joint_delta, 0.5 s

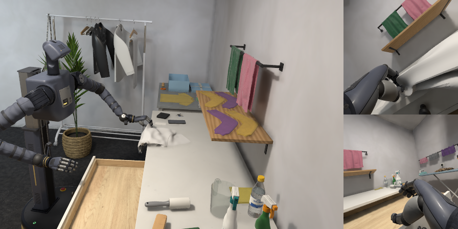R joints -57 38 -8 122 67 49 3, 307 -318 168, 87 32 -37, 49 -65 58, 59, tips 15 10 125, 21 84 125, 4 84 125, -13 84 122, -28 86 109. L joints 16 65 -56 89 -63 -42 138, 567 432 132, 71 12 -70, -69 -11 -72, 0, tips 16 -47 121, 21 -61 127, 5 -57 125, -13 -50 122, -28 -53 109. Torso joints 688. Base. Camera 1025 -1652 1042, -13 93 -35, 99 16 6

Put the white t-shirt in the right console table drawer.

R538497463548419409348504t500498500i500502500m500502500r500502500l500502500 L500500500499499500500500t506468479i498530486m500513494r500500500l500500500 B500500500
